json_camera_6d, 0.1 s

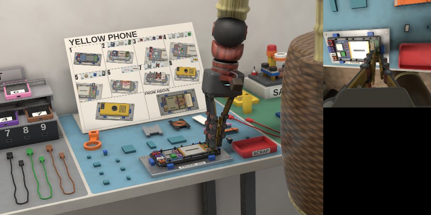R 136 80 1358, -10 95 28, 95 0 33, 8. Base. Camera 1386, -7 -94 -33
{"arm": {"position": [0.136, 0.080, 1.358], "rotation": [-0.311, -0.298, 0.903, 0.945, 0.002, 0.326], "gripper": 0.008}, "base": [0.000, 0.000, 0.000]}

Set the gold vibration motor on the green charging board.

{"arm": {"position": [0.136, 0.082, 1.359], "rotation": [-0.311, -0.298, 0.903, 0.945, 0.002, 0.326], "gripper": 0.007}, "base": [0.000, 0.000, 0.000]}
